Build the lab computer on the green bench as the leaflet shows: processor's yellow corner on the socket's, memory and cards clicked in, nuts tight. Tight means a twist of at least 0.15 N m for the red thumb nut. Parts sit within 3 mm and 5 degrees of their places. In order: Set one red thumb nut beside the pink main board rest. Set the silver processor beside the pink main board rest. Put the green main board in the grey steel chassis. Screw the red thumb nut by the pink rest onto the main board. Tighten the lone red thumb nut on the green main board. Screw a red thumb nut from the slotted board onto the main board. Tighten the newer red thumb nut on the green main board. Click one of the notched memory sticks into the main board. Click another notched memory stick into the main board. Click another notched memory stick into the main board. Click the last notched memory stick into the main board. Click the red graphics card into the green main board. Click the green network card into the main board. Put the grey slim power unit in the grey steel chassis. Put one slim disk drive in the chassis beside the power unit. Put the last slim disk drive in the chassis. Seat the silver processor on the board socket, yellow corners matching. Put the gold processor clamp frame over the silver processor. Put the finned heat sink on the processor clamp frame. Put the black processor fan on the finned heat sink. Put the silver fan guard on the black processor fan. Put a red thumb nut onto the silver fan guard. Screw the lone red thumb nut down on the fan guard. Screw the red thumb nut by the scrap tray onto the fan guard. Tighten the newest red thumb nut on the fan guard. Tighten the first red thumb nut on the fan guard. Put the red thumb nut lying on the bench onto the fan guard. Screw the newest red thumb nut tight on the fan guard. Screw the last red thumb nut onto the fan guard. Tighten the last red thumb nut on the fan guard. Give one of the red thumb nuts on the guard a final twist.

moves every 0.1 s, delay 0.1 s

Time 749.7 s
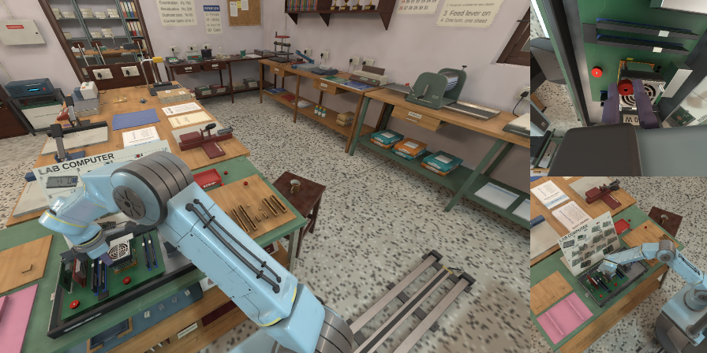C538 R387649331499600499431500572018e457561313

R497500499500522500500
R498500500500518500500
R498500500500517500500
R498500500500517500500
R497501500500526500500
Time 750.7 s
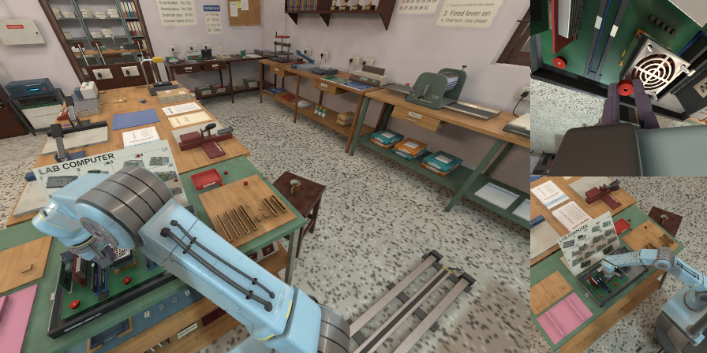C538 R384649330499600500546501589018e451562302

R497500505500554500500
R498500506500554500500
R499500506500553500500
R500499506500553500500
R501499506500554500500
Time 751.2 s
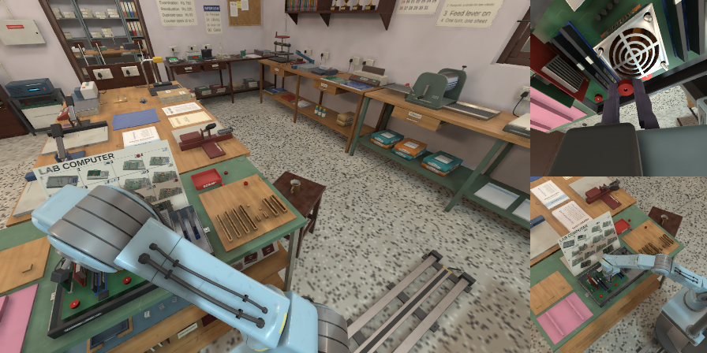C538 R383649332500600499600500507018e447564295

R502499506500553500500e491508484
R503499506500553500500
R504499505500554500500
R504499504500554500500
R505498503500554499500
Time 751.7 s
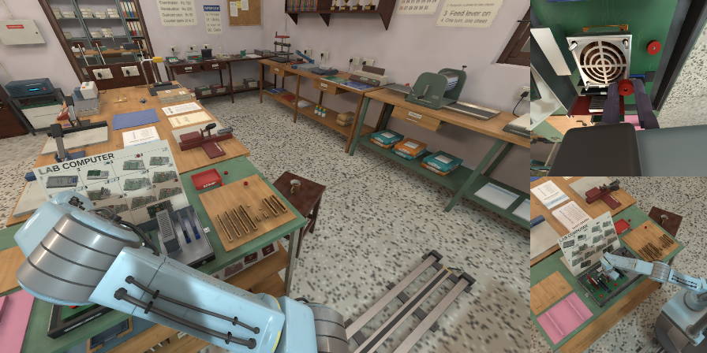C538 R384649334499600499557499418018e443568287

R505498502500554500500
R505498501500553500500
R504498501500542500500
R503498500501519500500
hold
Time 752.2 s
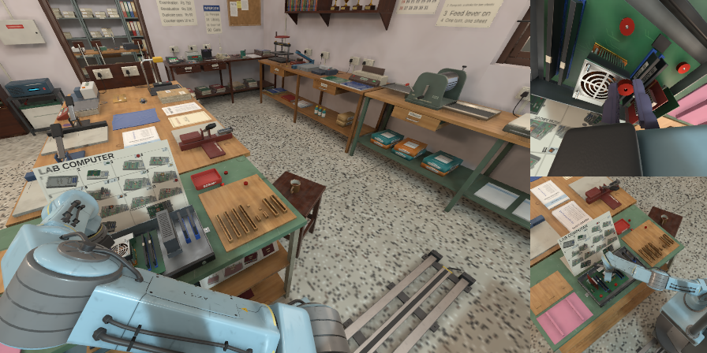C538 R386650335499600499467498406018e439573279

R501498501500500500500
hold
R500500500
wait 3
R501499500500500500510
R501499500500500500508
R502498500
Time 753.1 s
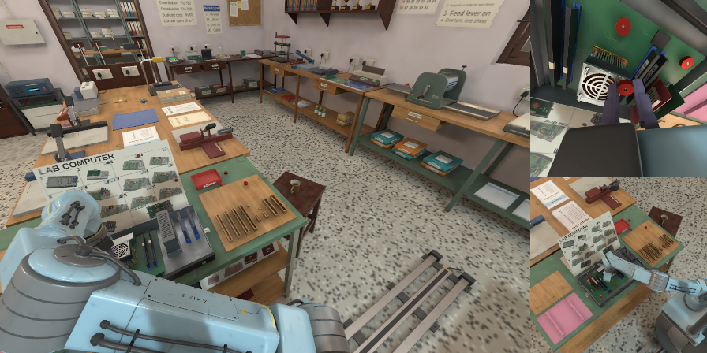C538 R386650335499600499462499407018e439573278

R503499498
R504500497
R505500497
R505500496
R505500495
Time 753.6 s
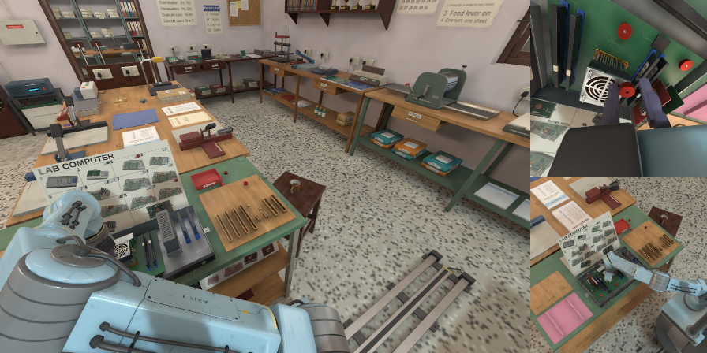C538 R388649334499600499462499407026e440572277

R502500495
R500500494
R498500493
R497500492
R496500492
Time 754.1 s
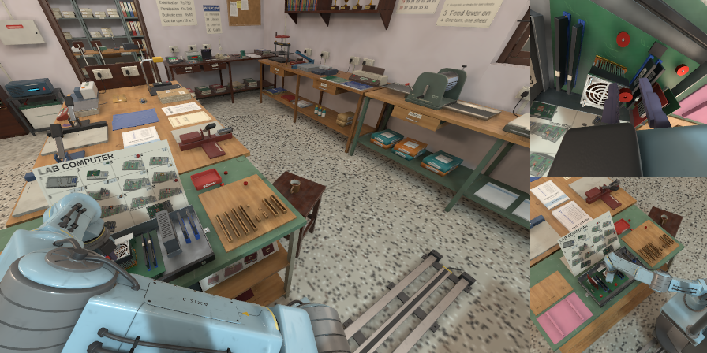C538 R389649332500600499462499407026e440571275

R495500493
R495500494
R494500495
R494500495
R494500497
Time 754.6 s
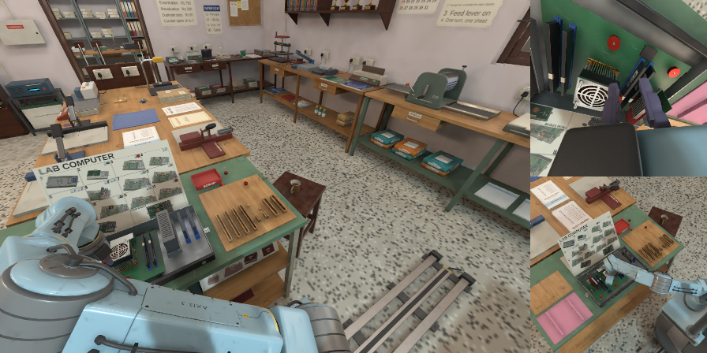C538 R388649328500600499462499407026e440571273

R493500499
R493500502
R493500504
R494500505
R494500505
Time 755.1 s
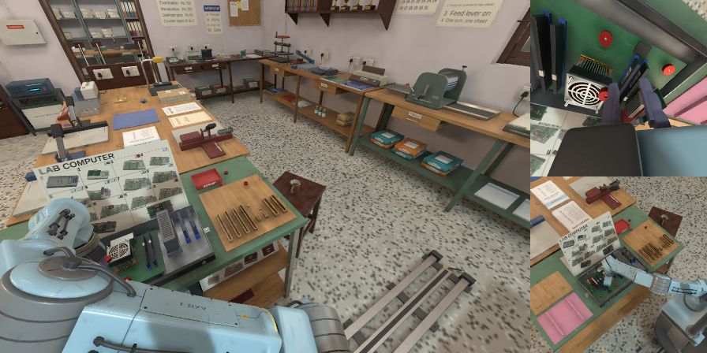C538 R385649327500600499463499407026e439572273

R495500505
R495500506
R495500506
R495500506
R495500507
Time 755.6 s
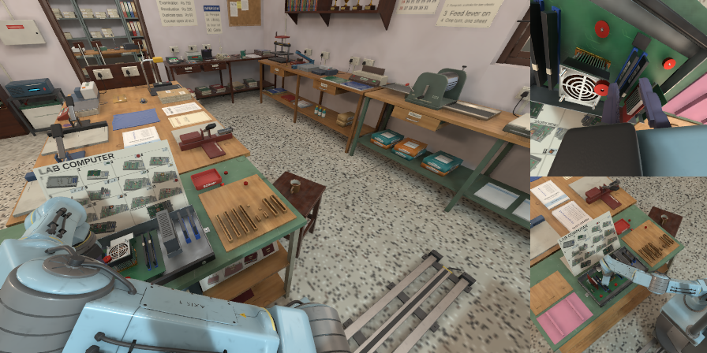C538 R382649328499600498462498407026e438574275

R497500508
R501500508
R502500508
R503500509
R504500510
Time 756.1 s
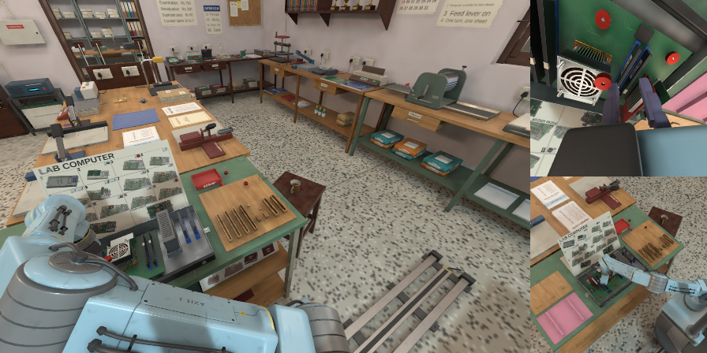C538 R380649331499600498463498407026e437576277

R505500508
R506501507
R507501507
R507501507
R509500506
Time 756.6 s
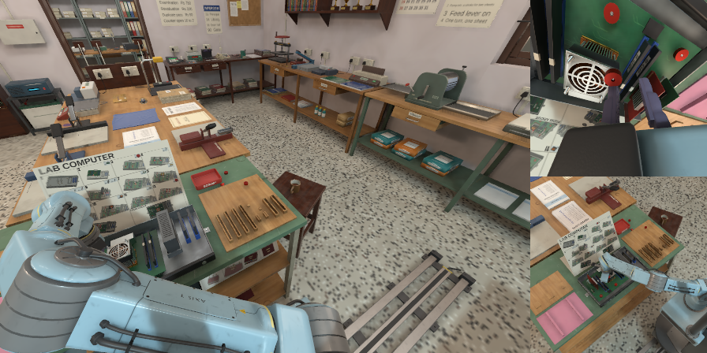C538 R381649334498600499463498407026e438575279

R509500501
R507500498
R506500497
R505500497
R505500497
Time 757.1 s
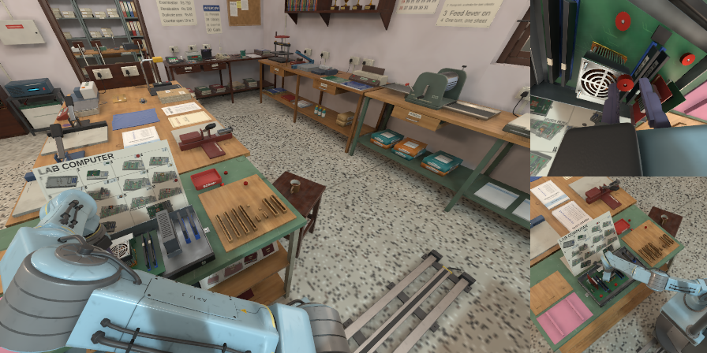C538 R385649335499600499463499407026e438574279

R505500496
R505500496
R505500495
R505500495
R504500495
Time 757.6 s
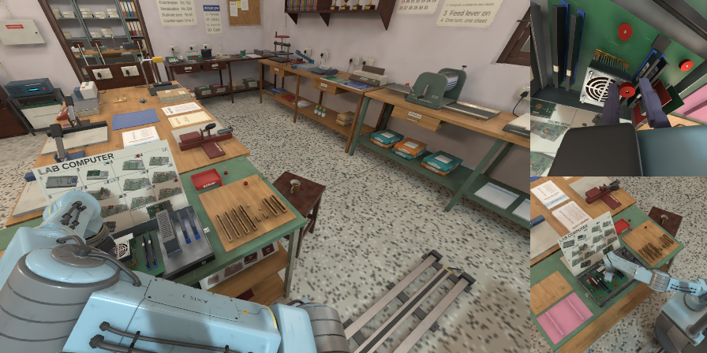C538 R388649334499600499462499407026e440572277

R502500495
R500500494
R498500493
R497500492
R496500492
